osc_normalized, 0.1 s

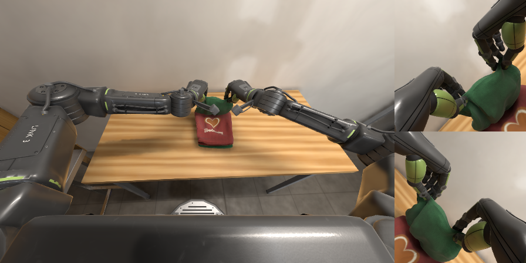R 559 -138 196, 44 18 -88, 80 37 47, 2, tips 13 35 124, 22 51 126, 10 54 129, -13 48 122, -28 49 109. L 564 -28 195, 46 -16 -87, -81 32 -49, 0, tips 19 -45 122, 19 -61 126, 4 -54 126, -13 -50 122, -27 -52 109. Base. Head 0 55. Camera 96 -1 597, 57 0 -82, 0 -100 0

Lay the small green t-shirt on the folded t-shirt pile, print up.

[-0.047, -0.003, -0.035, 0.000, -0.011, 0.006, 1.00, 0.000, 0.000, 0.000, 0.000, 0.000, 0.000, 0.000, 0.000, 0.000, 0.000, 0.000, 0.000, 0.000, 0.000, 0.000, -0.046, 0.000, -0.036, -0.001, -0.008, 0.000, 1.00, 0.000, 0.000, 0.000, 0.000, 0.000, 0.000, 0.000, 0.000, 0.000, 0.000, 0.000, 0.000, 0.000, 0.000, 0.000, 0.000, 0.000, 0.000, 0.000, 0.000]
